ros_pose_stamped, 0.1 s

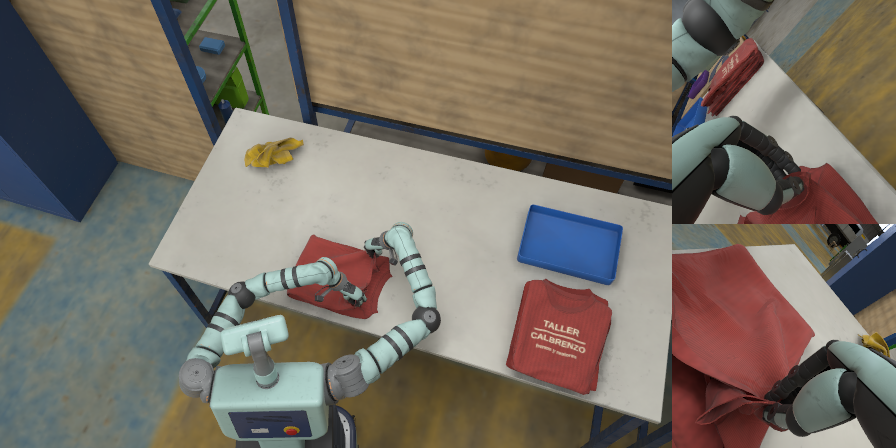R 581 -322 930, 0 -1 -100, 35 94 0, 0, tips 12 32 104, 18 44 106, 4 43 106. L 399 -251 934, 0 0 -100, 27 96 0, 0, tips 14 -35 102, 18 -47 105, 4 -48 104. Base. Camera -427 -366 2877, 51 8 -86, 0 -100 -9
right_pose: {position: {x: 0.5814, y: -0.3219, z: 0.9299}, orientation: {x: 0.180, y: 0.984, z: -0.002, w: 0.002}}
right_gripper: {position: 0.0000}
right_thumb: {thumb_x: 0.0123, thumb_y: 0.0320, thumb_z: 0.1045}
right_index: {index_x: 0.0185, index_y: 0.0435, index_z: 0.1059}
right_middle: {middle_x: 0.0036, middle_y: 0.0431, middle_z: 0.1061}
left_pose: {position: {x: 0.3987, y: -0.2515, z: 0.9343}, orientation: {x: -0.137, y: -0.991, z: 0.001, w: 0.002}}
left_gripper: {position: 0.0000}
left_thumb: {thumb_x: 0.0140, thumb_y: -0.0349, thumb_z: 0.1025}
left_index: {index_x: 0.0180, index_y: -0.0470, index_z: 0.1046}
left_middle: {middle_x: 0.0040, middle_y: -0.0475, middle_z: 0.1037}
base: {forward: 0.0000, left: 0.0000, turn_left: 0.000}

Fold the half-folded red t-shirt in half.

right_pose: {position: {x: 0.5807, y: -0.3230, z: 0.9269}, orientation: {x: 0.180, y: 0.984, z: -0.004, w: 0.001}}
right_thumb: {thumb_x: 0.0144, thumb_y: 0.0493, thumb_z: 0.0976}
right_index: {index_x: 0.0166, index_y: 0.0313, index_z: 0.1009}
right_middle: {middle_x: 0.0035, middle_y: 0.0353, middle_z: 0.1025}
left_pose: {position: {x: 0.3979, y: -0.2518, z: 0.9316}, orientation: {x: -0.137, y: -0.991, z: 0.002, w: 0.001}}
left_thumb: {thumb_x: 0.0145, thumb_y: -0.0441, thumb_z: 0.0982}
left_index: {index_x: 0.0172, index_y: -0.0386, index_z: 0.1014}
left_middle: {middle_x: 0.0041, middle_y: -0.0450, middle_z: 0.1026}
base: {forward: 0.0000, left: -0.0002, turn_left: 0.000}
